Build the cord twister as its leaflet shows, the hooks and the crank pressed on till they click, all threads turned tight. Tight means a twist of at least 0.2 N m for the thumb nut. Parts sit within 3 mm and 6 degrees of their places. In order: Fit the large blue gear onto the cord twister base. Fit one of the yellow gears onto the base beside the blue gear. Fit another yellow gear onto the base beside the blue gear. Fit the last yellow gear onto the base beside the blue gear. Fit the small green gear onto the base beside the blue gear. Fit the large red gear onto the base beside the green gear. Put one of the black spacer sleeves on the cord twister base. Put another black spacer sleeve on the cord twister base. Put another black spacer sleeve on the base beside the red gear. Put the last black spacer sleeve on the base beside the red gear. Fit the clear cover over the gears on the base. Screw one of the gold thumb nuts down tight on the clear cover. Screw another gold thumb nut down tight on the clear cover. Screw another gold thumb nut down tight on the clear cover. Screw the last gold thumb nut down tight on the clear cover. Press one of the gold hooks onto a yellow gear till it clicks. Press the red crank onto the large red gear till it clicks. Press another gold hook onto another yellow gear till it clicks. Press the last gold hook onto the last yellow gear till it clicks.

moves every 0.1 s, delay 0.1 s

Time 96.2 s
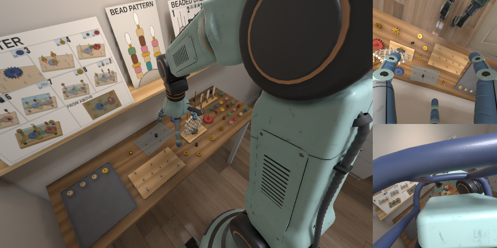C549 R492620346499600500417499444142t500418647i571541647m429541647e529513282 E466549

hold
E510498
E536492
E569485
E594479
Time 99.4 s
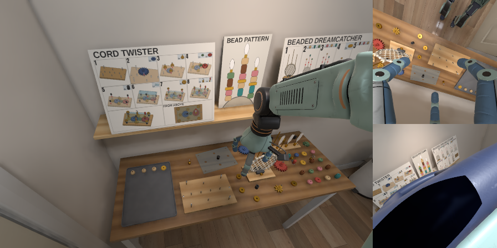C542 R556622332499600500400499495101t500438647i549528647m451528647e553516258 E497542

Rt500508500i490494499m510494499
Rt500508500i490494495m510494495
Rt500508500i490494491m510494491
Rt500509500i489493487m511493487
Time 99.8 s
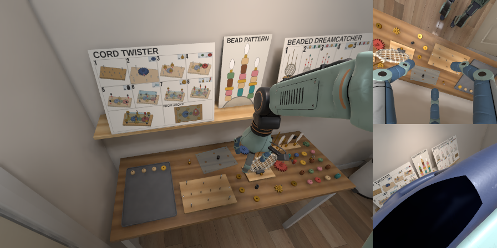C542 R556622332499600500400499495075t500447647i536521644m464521644e553516258 E497542

Rt500511495i490494490m510494490
Rt500512492i490495495m510495495
Rt500512489i492496499m508496499
Rt500513490e500505497
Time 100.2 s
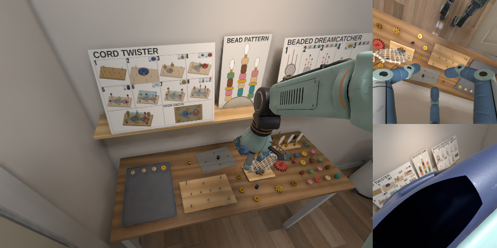C542 R556622332499600500400499495046t500462641i524514633m476514633e553516258 E497542

R500499500t500510494
Rt500507497e500510494
Rt500505499e500510493
Rt500500501i499500499m501500499e500513494
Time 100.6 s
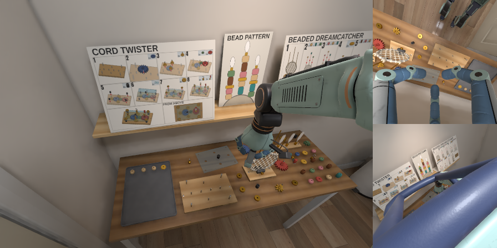C542 R556619332499600500400499495032t500474633i520512633m480512633e553514256 E497542

R500498501t500497500i494497496m506497496e500512494
Rt500502500i500500499m500500499e500514494
Ri502500501m498500501e500516493
Re500516493
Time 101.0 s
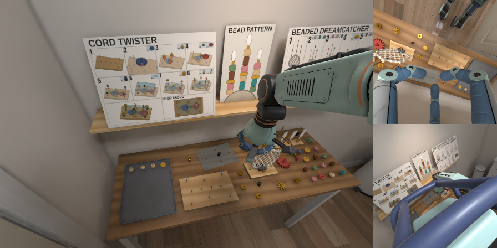C542 R556613332499600500400499495028t500474633i517510631m483510631e553514253 E497542

Re500517493
Re500518493
Re500518494
Re500518495
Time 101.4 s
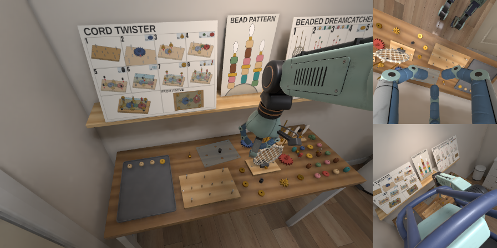C542 R556603331499600500400499495030t500477633i520511633m480511633e553514249 E497542

Re500518495
Re500518495
Re500518496
Re500519497
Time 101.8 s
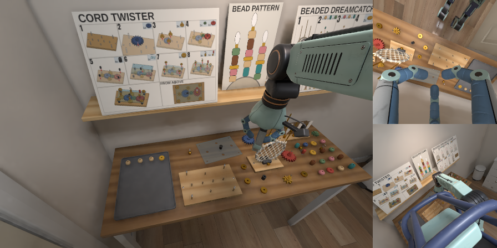C542 R556596330499600500400499495030t500477633i520511633m480511633e553513246 E497542

Re500519497
Re500519497
Re500519498
Re500520499
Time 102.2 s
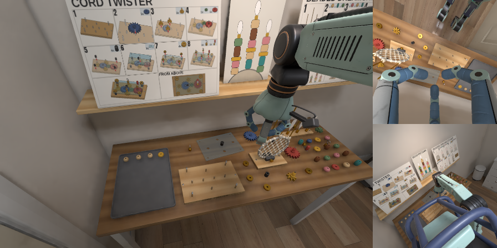C542 R556587329499600500400499495030t500477633i520511633m480511633e553512243 E497542

Re499521499
R500500501e499521499
Re499521500
Re499521501
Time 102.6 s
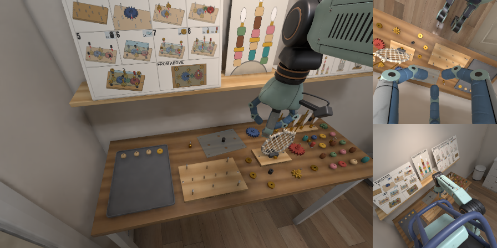C542 R556576327499600500400499495030t500477633i520511633m480511633e553513240 E497542

Re499522501
Re499523501
Re499523502
R500501501e499523503
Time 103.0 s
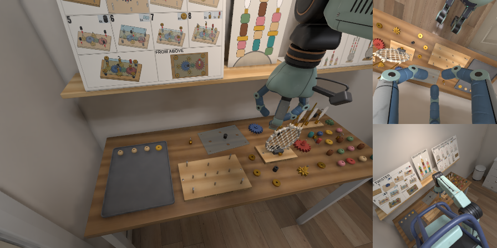C542 R556568324499600500400499494030t500477633i520511633m480511633e553511237 E497542

Re499520503
Re499516503
Re500513503
R501501500e500511502
